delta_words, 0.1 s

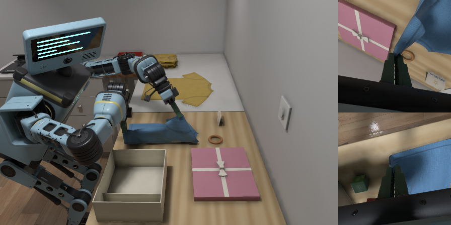R -231 695 1071, 0 99 12, 4 -12 99, 4. L 19 619 1057, 47 83 -29, 2 32 95, 4. Base. Camera 1581, -2 50 87, 100 4 0

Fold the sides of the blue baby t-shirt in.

R down 12 near 9 tipnear 3 tipright 1 open 1 L down 13 near 2 ccw 1 tipleft 2 close 1 B500500500
